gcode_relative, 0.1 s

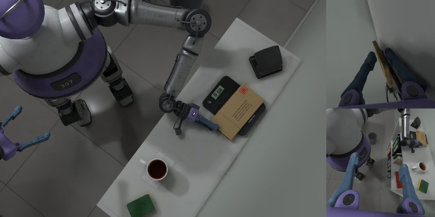R 354 -91 359, -34 71 -62, 93 36 -9, 100. L 579 449 29, 76 59 -27, -22 -17 -96, 23. Camera 640 200 1232, -18 8 -98, 44 90 0

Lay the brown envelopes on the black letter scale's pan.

T2 G91 G1 X4.0 Y-9.7 Z11.7 A-0.3 B0.4 C-0.2 S28.1
